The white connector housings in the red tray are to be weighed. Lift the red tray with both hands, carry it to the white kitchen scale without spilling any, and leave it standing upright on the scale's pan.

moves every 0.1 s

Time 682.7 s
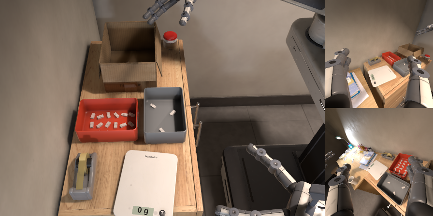C550 R498620427445540426437538567126t500425646i512574647m488574647e555602470 L532626310414509551551502586126t500575645i512426647m488426647e598621301

R501499501t500501500i500499500m500499500 L501499501t500499500i500501500m500501500
R498501500501501499500t500509500i500491500m500491500 L497500504500499498500t500491500i500509500m500509500
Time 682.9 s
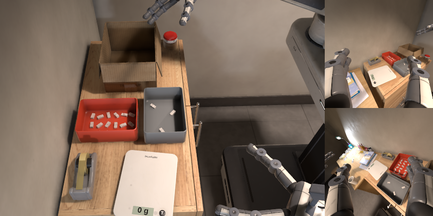C550 R498620427445540426437538568126t500426646i512573647m488573647e555602470 L532626310414509551551502586126t500574646i512427647m488427647e598621301

R494503499502502498500t500512500i500488500m500488500 L491501510499498496500t500488500i500512500m500512500
R487508498504503496500t500511500i500489500m500489500 L481504519498497493500t500489500i500511500m500511500
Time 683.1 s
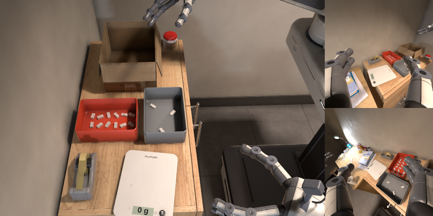C550 R496621426445542428439538569111t500435646i512563647m488563647e554602469 L529627313414512549550501587112t500565646i512436647m488436647e596621303

R481514498505504494500t500508499i500490499m500490499 L471507528498495489500t500492500i500511500m500511500
R477519497506505493500t500506500i500489500m500489500 L464510535498494487500t500493500i500511500m500511500
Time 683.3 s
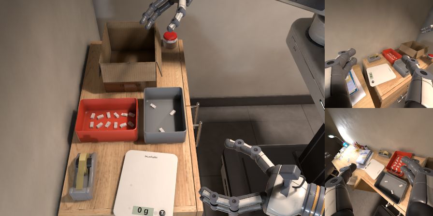C550 R493624426445546431441538572103t500439646i512559647m488559647e551602467 L524628317413518547547499588104t500562646i512440647m488440647e592619308

R476522496507506493500t500506500i500489500m500489500 L461512539497494486500t500494500i500511500m500511500
R477524496507506493500t500506500i500488500m500488500 L460514539497493486500t500494500i500511500m500511500
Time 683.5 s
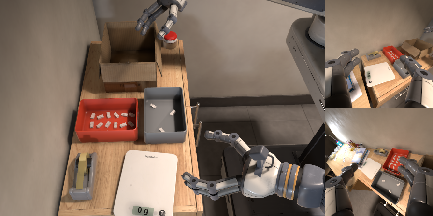C550 R486630425445554436447537577091t500443646i512551647m488551647e546602465 L514632327414530542542495590090t500557646i512449647m488449647e586617317

R478525496507506493500t500507500i500489500m500489500 L460515539497493486500t500494500i500511500m500511500
R478526497507506493500t500508500i500489500m500489500 L460516539497493486500t500493500i500511500m500511500
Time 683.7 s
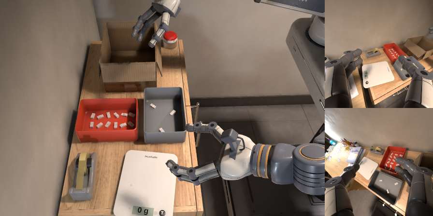C550 R482636424445559441452536580079t500447646i512544647m488544647e541604462 L506636335416539537537493592080t500553646i512455647m488455647e579615325

R479526497507506493500t500508500i500488500m500488500 L460517539497494486500t500492500i500511500m500511500
R480526497507506493500t500509500i500488500m500488500 L461519538497494486500t500491500i500512500m500512500
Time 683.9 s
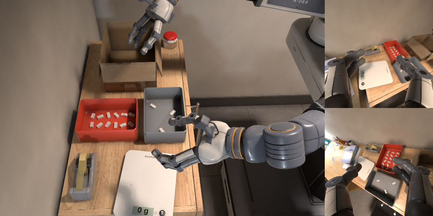C550 R477641424446565446458534584068t500452646i512537647m488537647e536605458 L497640342419548533533491594069t500548646i512462647m488462647e571614333

R481527497507506494500t500509500i500488500m500488500 L461519538497493486500t500491500i500512500m500512500
R482527497507506494500t500509500i500489500m500489500 L461520538497493486500t500491500i500512500m500512500
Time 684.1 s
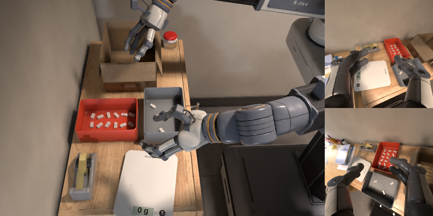C550 R473647423447570452462531587055t500458646i512530647m488530647e532608455 L489644350423557528527490596056t500543646i512469647m488469647e562613340

R482528497507506493500t500511500i500494500m500494500 L462521537497494486500t500490500i500506500m500506500
R483528497507506493500t500512500i500496500m500496500 L462523536498494486500t500489500i500505500m500505500
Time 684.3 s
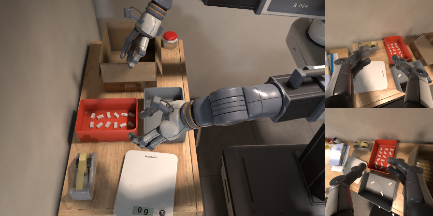C550 R469654422449575458468529590045t500464646i512526647m488526647e527610452 L481649357428565523522490597046t500537646i512473647m488473647e552613348

R483529497507506493500t500512500 L463524536498493486500t500488500
R484529497507506493500t500504499i500495499m500495499 L463526536497493486500t500496499i500505499m500505499
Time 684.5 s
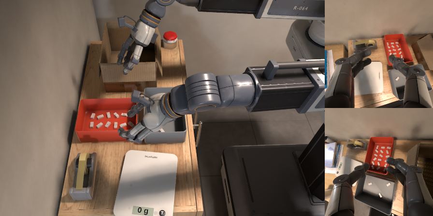C550 R466660422451579463473526593036t500471646i512525647m488525647e522613448 L473655364434572519516489598037t500530646i512475647m488475647e541613355

R485529497507506493500t500512496i500489497m500489497 L464527535497494486500t500487496i500511497m500511497
R486529497507506493500t500503500i500501500m500501500 L465529534497494486500t500495499i500503499m500503499
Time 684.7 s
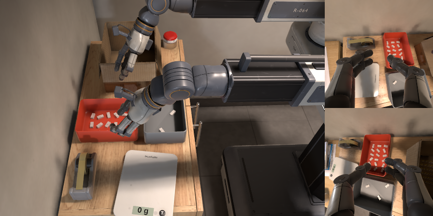C550 R463666421453583469478523595026t500476644i512519645m488519645e517616445 L466662371441579515511490599026t500525644i512481645m488481645e530615363

R487530497507506493500i500503501m500503501 L467531532497494486500t500498501i500497501m500497501
R489529498507506493500 L470533529497494487500
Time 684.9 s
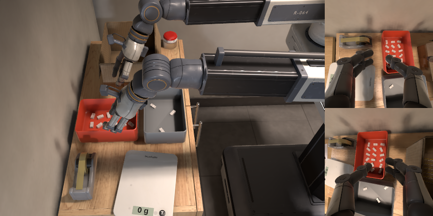C550 R460673421457587476483519597030t500475645i512523647m488523647e512620441 L459669378449585510506491599029t500525645i512478646m488478646e518617370

R491527498506505493500 L474534525498494488500
R493524498505504495500i500501500m500501500 L480532519498495490500i500498500m500498500
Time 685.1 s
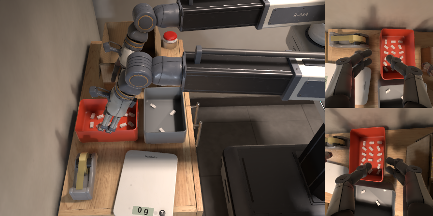C550 R458679421460590481487516598032t500475646i512524647m488524647e508623438 L454676383456589507501492600032t500526646i512476647m488476647e508621376

R496521499504503496500 L487529514499497492500
R499515499502502498500 L493523508499498495500
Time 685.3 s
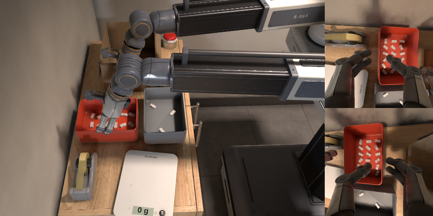C550 R457683420462591483489514598032t500475646i512524647m488524647e505626436 L452681384459591506499493600032t500526646i512476647m488476647e502625380

R500509500 L497516503
R501504500 L500508501
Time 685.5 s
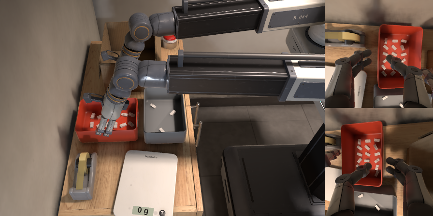C550 R457685420462591484490513599032t500475646i512524647m488524647e505628435 L451685385461592505498494600033t500526646i512476647m488476647e500628381

R501501500
L501499500
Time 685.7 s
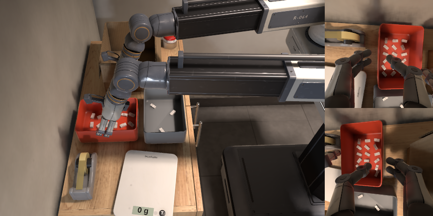C550 R457686420462591484490513599032t500475646i512524647m488524647e505629435 L451686385461592505498494600033t500526646i512476647m488476647e500629381

hold
hold
